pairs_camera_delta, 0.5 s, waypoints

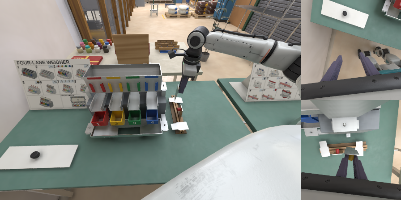R 162 -57 608, -3 63 77, 18 -76 63, 17. L -412 193 187, 0 69 72, 89 -34 32, 61. Base. Head -27 46. Camera 1359, 0 -69 -72

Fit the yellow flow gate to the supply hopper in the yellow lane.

R: position x=-16 y=-111 z=-124 rotation rx=-0.5 ry=+3.2 rz=+2.8 grip=-5 | L: position x=+0 y=+0 z=+0 | base forward=+0 left=+0 turn_left=+0.0
